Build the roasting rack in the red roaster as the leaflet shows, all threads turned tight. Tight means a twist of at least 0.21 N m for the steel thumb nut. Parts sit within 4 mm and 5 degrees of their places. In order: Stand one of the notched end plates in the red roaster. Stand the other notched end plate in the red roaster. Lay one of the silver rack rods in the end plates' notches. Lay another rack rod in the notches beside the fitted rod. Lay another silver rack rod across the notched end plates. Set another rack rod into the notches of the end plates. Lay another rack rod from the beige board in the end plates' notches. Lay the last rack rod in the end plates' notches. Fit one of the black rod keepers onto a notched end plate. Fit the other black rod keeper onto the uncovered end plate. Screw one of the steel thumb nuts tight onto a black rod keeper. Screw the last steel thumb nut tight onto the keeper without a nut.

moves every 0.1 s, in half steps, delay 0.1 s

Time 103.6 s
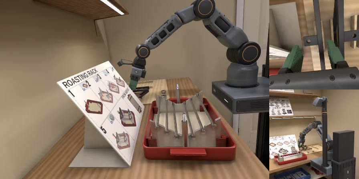C517 R489562459461592506511498599056e585477456

hold
R497502499
hold
hold
R502516499
R502532499
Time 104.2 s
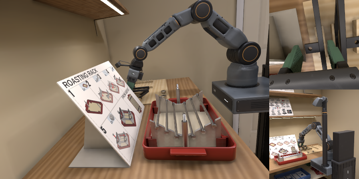C517 R486563459460592506513499599056e582480456

R500540500
R500536500
R500520500
hold
R500500500
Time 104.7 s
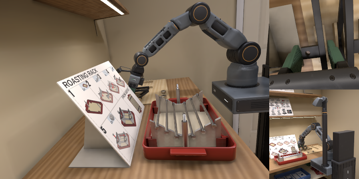C517 R486571459460592506513499599056e580482456

hold
R500500500500500500460
R500500500500500500460
R500500500500500500460
hold
R500500500500500500460
R500500500500500500490
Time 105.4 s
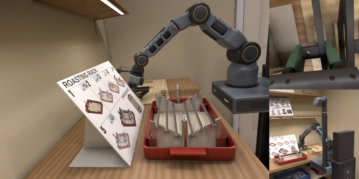C517 R486571459460592506513499599046e580482456

R500498500500500500490
R500484500500500500490
R500466500
R504448498
R513438495
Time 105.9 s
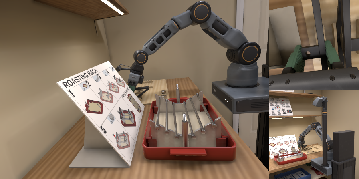C517 R486567459460592506513499599046e581481456

R538436482
R562438468
R573446451
R571454436500502500500
R561464423
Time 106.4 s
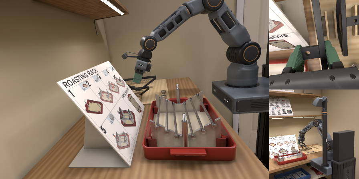C517 R499552451460591506513499599046e594470454

R554470411
R545478404501502497500
R537482401
R531486396
R528488395
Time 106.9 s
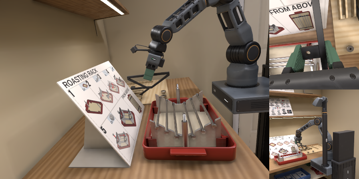C517 R511545427461592507515498599046e605465448

R526492394498502501500
R522494396
R521496394
R521498394500500500500
R521502394
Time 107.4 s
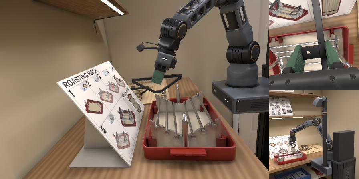C517 R517543399460591507516499599046e605467438

R521504394500502500500
R522506396
R524510395
R522514396
R523518398500502500500
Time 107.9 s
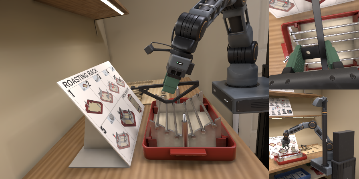C517 R523545372460591508517498598046e602473425

R521524405
R518530417
R511530443
R507526469
R503514490
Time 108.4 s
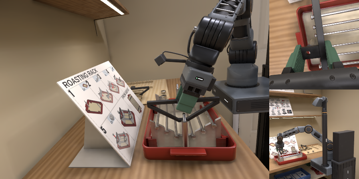C517 R527552351460591509518498598046e600485411

hold
R500500500
hold
R501500502
R501508502
R500516500499500503500
R500522500
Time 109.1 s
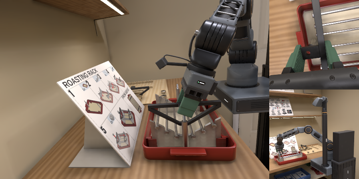C517 R527554350460591509518499598046e599486410

R502522499
R500520500
R500520500
R501518502
R501516502
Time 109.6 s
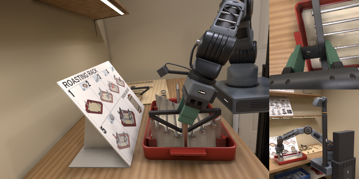C517 R527560350459591508518499598046e599488409

hold
R500502500
hold
hold
R500502500500500500516
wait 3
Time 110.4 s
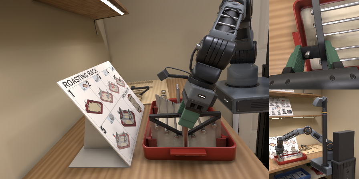C517 R527562350460591508518499598046e598488408

hold
hold
hold
hold
R500488500
R500472500
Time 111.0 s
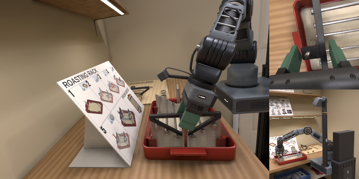C517 R527562350460591508518499598062e598488408

R497452510
R492438529499500498500
R482436557500500494500
R473446582499498492500
R469462599498498490500
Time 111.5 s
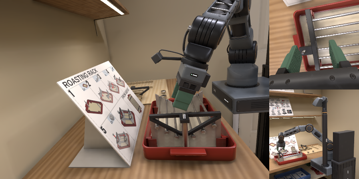C517 R525549358462592508518499598062e600482414

R469476608500500489500
R468486611500500489500
R467492609500498489500
R467496609498498490500
R468498611498500490500
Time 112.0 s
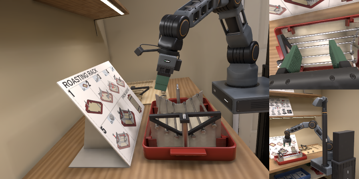C517 R517544386471595506516499599062e599473429

R466502611500500489500
R466506611500500489500
R467508609499500492500
R467508609499498492500
R467510609500498489500
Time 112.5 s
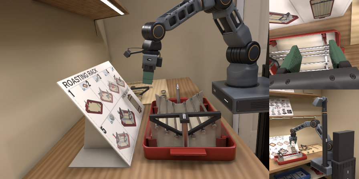C517 R508545415479598504516499599062e596471440

R467514609500500489500
R467518609498500490500
R467518609498498490500
R467520609500498489500
R467522609501500491500
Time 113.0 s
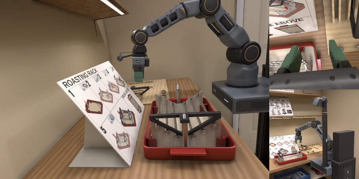C517 R500549444489599502514500599062e588475450

R468526606499500492500
R468530606498500490500
R470534601498498490500
R471538594499498492500
R479538576500500494500
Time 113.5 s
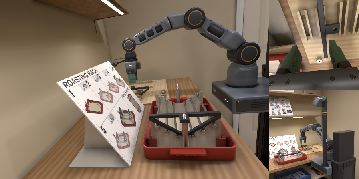C517 R492557471498600500513500599062e577486461

R486536549
R492526523502500499500
hold
R500502500
R500500500500500500500
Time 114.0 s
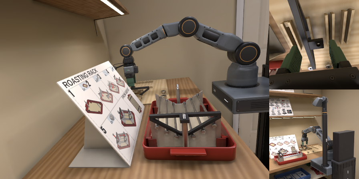C517 R489563480500600500513500599062e571494467

hold
hold
R502516499
R502532499
R502540499
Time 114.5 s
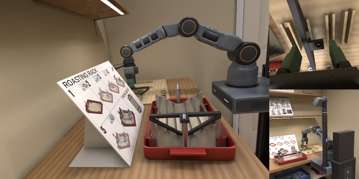C517 R489566480500600500513500599062e571495467

R500534500
R500520500
R500508500
hold
hold
R500500500500500500460
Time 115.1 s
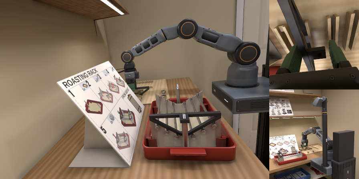C517 R489571480500600500513500599062e570497467

R500500500500500500460
R500500500500500500460
hold
R500500500500500500460
R500500500500500500460
R500500500500500500490
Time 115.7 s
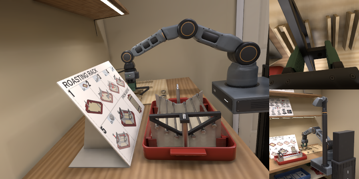C517 R489571480500600500513500599046e570497467

R500500500500500500490
R500498500500500500490
R500484500
R502466499
R509450490
R519444477
R537442454
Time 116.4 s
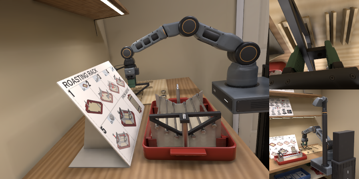C517 R491564479500600501513499599046e571494466

R554442437500502500500
R565446428
R566450423499502498500
R568454423499502498500
R568456423
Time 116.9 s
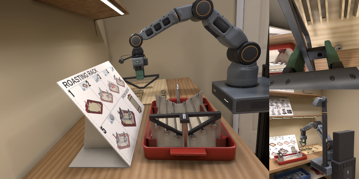C517 R505551462500600501514499599046e585477459

R570458422499502498500
R569460420
R571462419498502501500
R571464419498502501500
R572470417499504498500
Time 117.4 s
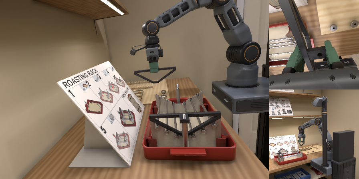C517 R522540441499600501516500599046e602466453

R572480417
R571500419
R563524427500502500500
R542556450
R522578474
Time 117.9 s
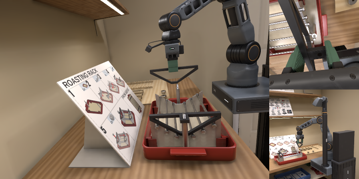C517 R540540421500600501518499598046e614461449

R508572493497500499500
R501548497
R500522500
hold
hold
